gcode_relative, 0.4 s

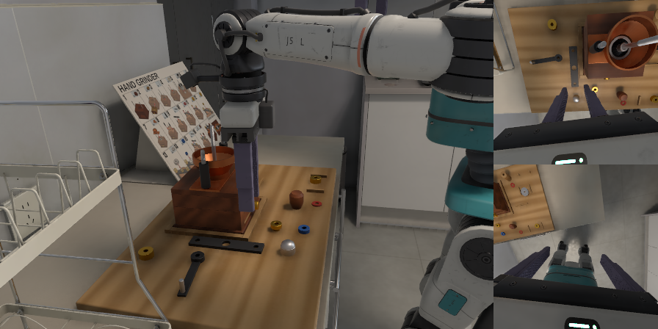R 305 7 347, 0 0 -100, 0 -100 0, 128. L 307 540 123, 0 0 -100, 44 -90 0, 41. Base. Camera -36 998 415, 56 -74 -38, -81 -58 -5

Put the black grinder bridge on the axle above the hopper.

T2 G91 G1 X-8.1 Y0.2 Z-49.6 A0.0 B0.2 C-5.0 S41.4
